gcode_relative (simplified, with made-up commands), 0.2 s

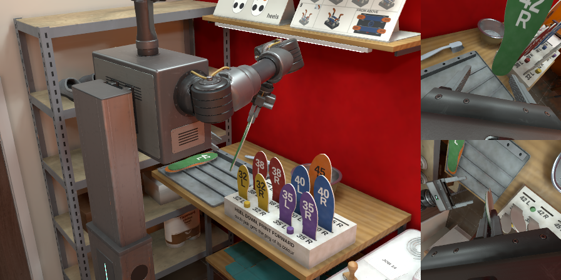R 546 76 1079, -22 28 -93, 64 -68 -36, 4. L 480 214 952, 52 -64 -56, -76 -65 3, 85. Base. Camera -682 -1155 1722, 59 71 -39, 76 -65 -4

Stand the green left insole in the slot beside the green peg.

T1 G91 G1 X8.5 Y-24.3 Z2.3 A-1.9 B-2.6 C7.0 S0.3
T2 G91 G1 X4.0 Y21.0 Z-9.8 A3.6 B5.4 C5.3 S85.2
